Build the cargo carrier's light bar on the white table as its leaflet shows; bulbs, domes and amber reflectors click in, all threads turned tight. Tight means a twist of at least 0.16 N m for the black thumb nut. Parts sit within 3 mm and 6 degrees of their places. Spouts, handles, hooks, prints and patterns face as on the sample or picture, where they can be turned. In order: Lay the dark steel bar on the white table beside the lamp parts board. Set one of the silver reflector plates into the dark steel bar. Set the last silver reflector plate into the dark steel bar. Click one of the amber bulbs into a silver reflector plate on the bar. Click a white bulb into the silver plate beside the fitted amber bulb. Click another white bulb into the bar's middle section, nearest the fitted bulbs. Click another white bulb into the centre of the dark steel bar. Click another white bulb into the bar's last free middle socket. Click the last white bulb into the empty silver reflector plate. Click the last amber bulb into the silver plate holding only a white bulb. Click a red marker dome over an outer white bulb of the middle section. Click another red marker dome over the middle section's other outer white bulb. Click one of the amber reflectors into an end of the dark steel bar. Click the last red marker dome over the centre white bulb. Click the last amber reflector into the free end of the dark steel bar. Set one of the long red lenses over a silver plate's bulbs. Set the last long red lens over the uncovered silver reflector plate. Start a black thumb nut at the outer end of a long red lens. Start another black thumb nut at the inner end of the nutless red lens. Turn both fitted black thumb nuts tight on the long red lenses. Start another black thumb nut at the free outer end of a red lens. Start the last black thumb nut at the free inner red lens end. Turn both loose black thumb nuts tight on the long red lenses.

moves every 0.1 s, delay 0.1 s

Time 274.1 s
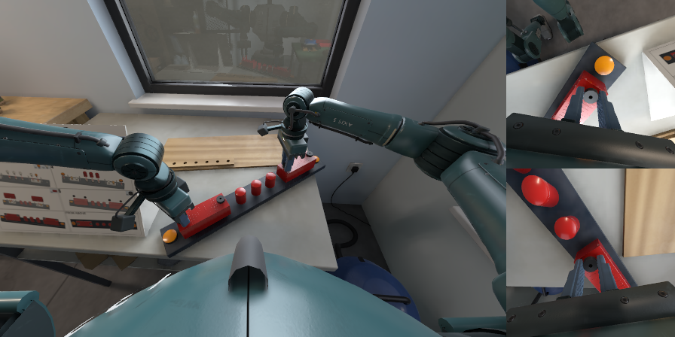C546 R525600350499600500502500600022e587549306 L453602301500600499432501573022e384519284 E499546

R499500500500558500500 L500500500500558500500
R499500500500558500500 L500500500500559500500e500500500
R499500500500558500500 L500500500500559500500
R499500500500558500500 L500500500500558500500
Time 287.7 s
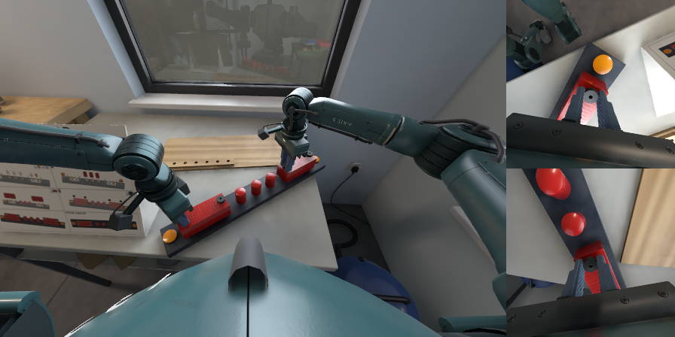C546 R525600350499600500482500598021e587549306 L453602301501600499437501578021e384520283 E499546

R500500500501557500500 L500500500500552501500
R500500500501558500500 L499500500500552500500e500498499
R500500500500558500500 L499500500500552500500
R500500499500558500500 L499500500500553500500
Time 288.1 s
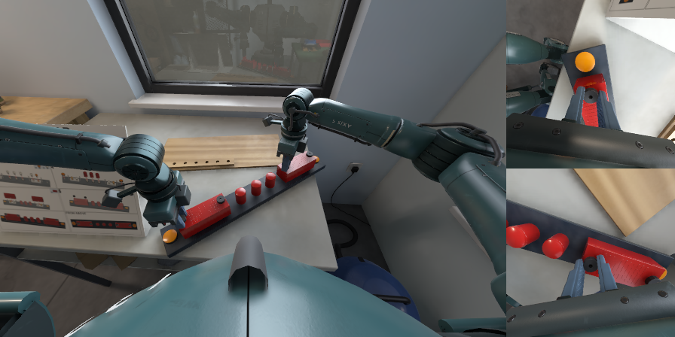C546 R525600350499600500560501580021e587550306 L453602301501600499507501600021e384519283 E499546

R500500499500557500500 L500500500500553500500
R500500500500557500500 L500500501500552500500e501499501
R500500500500558500500 L500500501501552500500
R500500500500558500500 L500500501501553500500
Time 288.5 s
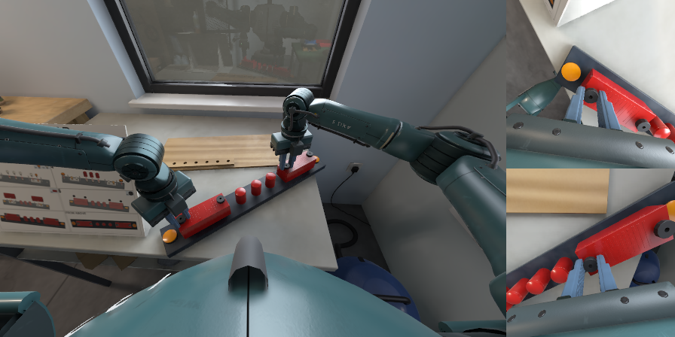C546 R525600350499600500600501499021e587552306 L452602301500600499579500561021e384520284 E499546

R499500499500558500500 L500500501501553500500e501500500
R499500499500558500500 L500500501501553500500
R499500499500556500500 L500500501501552500500
R499500500500549500500 L500500501501546500500e502500501
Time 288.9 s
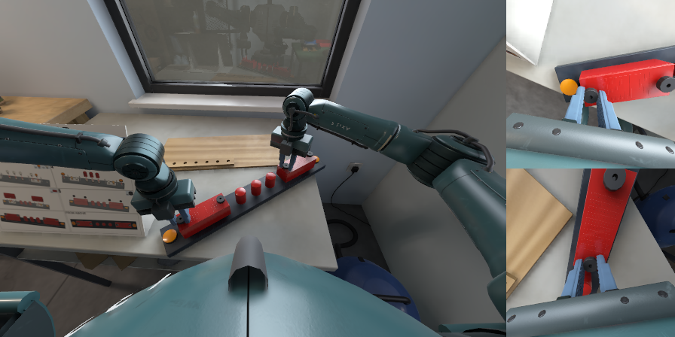C546 R525600350499600500567501426021e586554305 L452602301500600499599500490021e384520283 E499546

R499500500500541500500 L500500501501540500500
R499500500500531500500 L501500501501530500500
R499500500500522500500 L501500501501521500500
R499500500500512500500 L501500501501512500500
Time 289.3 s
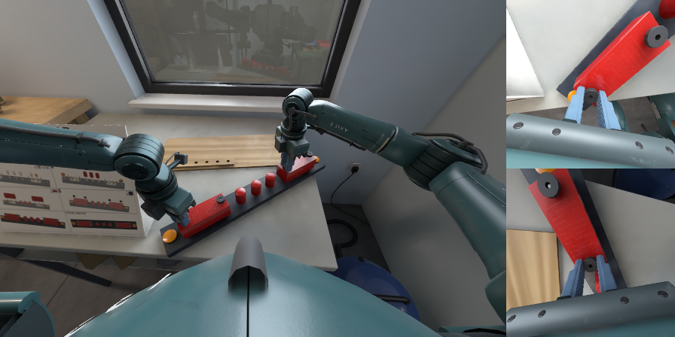C546 R526600350500600500527500404021e586556305 L452602301500600499585499447021e384520284 E499546

hold
hold
R499500500500501500511 L501500501501508500500
L501500501501515500500
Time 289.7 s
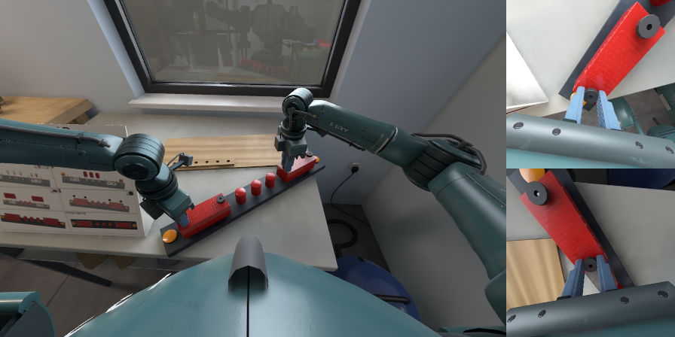C546 R526600350500600500523500403021e586556305 L452602301500600499582499443021e384521284 E499546

L501500501501518500500e502497501
L501500501501517500500
L501500501501512500500
hold
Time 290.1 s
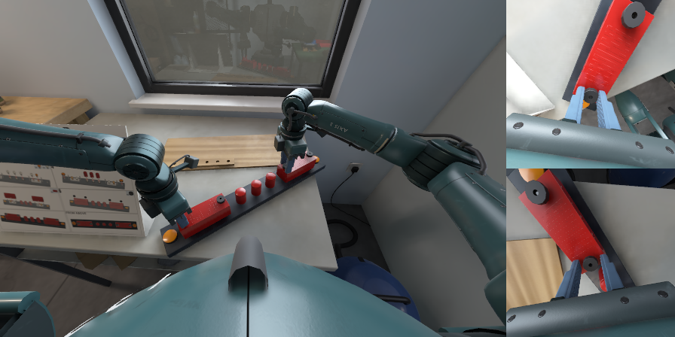C546 R525600350500600500523500403032e585556305 L452602301500600499566499425021e384520284 E499546

hold
L501500501500501500512
hold
hold
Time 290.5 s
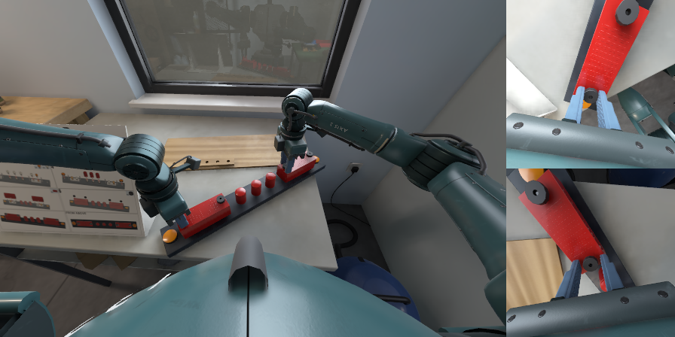C546 R525600350500600500523500403032e585556305 L453602302500600499565499424031e385520284 E499546

hold
R500499500 L500499499
R500492500 L500492499
R500482500 L499482500
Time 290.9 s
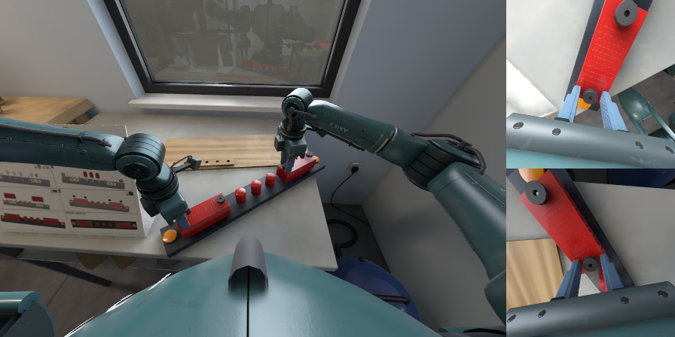C546 R525600350500600500523500403032e585555306 L453602301500600499565499424033e384520284 E499546

R500467500 L499467500
R500455500e500472505 L500456500500499500500
R500451500e503456504 L500451500
R500455500e503457503 L500455499
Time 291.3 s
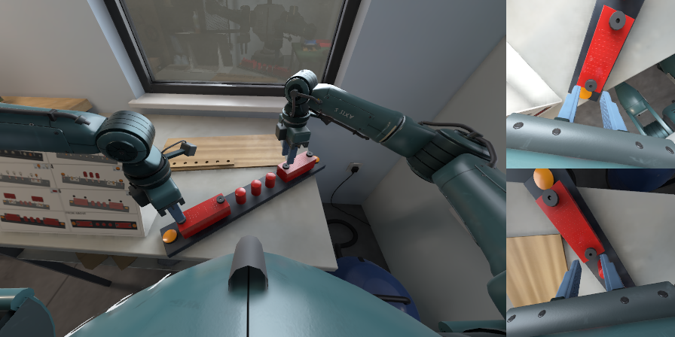C546 R525583350500600500523500403032e586544307 L452585302500600499565499424033e383513278 E499546

R500466500e501468500 L500466499e499491493
R500478500e501478499 L500478500e500490494
R501490501500500500500e501488499 L499490501
Re501494499
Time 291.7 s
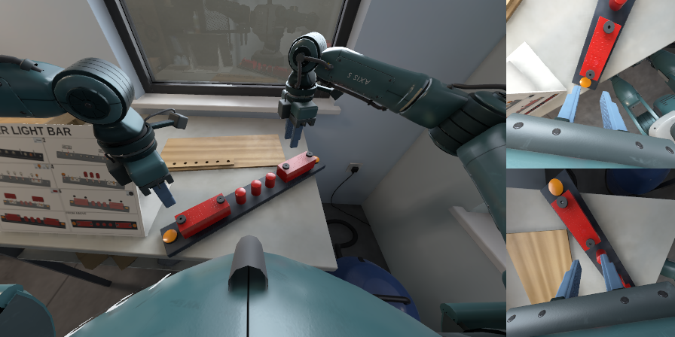C546 R525572349500600500523500403032e586533307 L452574302500600499565499424033e382509275 E499546

R500500500 L500501500
hold
hold
hold
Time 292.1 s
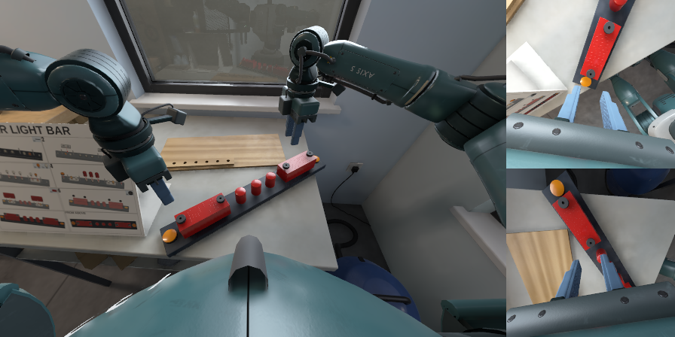C546 R525572349500600500523500403032e586532307 L452574302500600499565499424033e382509275 E499546

hold
hold
hold
hold
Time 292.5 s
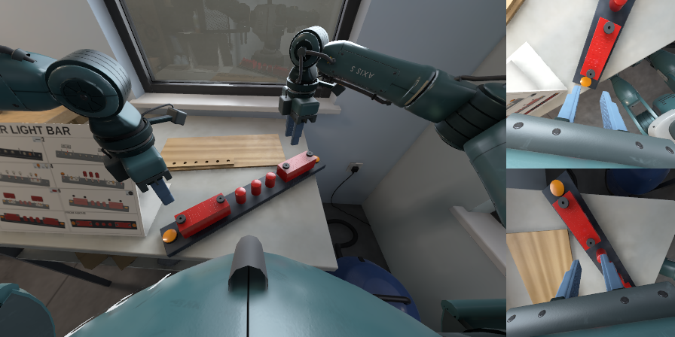C546 R525572350500600500523500403032e586532307 L452574302500600499565499424033e382509276 E499546

hold
hold
hold
hold
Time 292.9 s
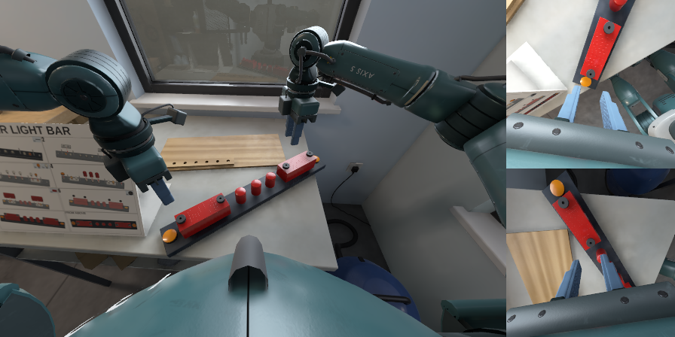C546 R525572349500600500523500403032e586532307 L452574302500600499565499424033e382509276 E499546

done
